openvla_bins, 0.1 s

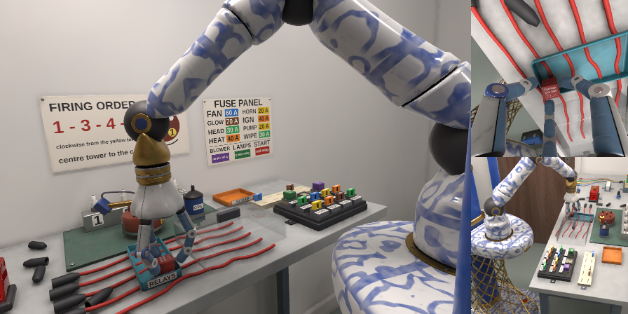R -133 188 496, 6 98 18, 29 -19 94, 43, tips 0 -29 146, 26 15 147, -25 15 147. Base. Camera 304, -6 -98 -17

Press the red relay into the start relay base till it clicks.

128 129 128 128 128 128 77 128 128 128 128 128 128 128 128 128 128 128 128
